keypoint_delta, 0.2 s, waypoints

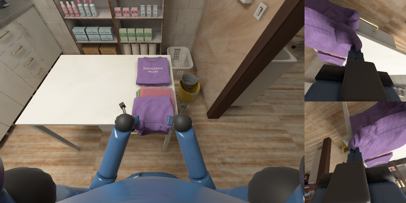R 120 672 328, 0 89 45, -98 -9 18, 4. L -112 672 328, -1 89 45, -98 9 -19, 6. Base. Head 0 55. Camera 1582, 0 82 57, 100 0 0

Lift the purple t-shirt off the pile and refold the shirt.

R500513492504508485496508487 L500513492504507486496509485 B500500500
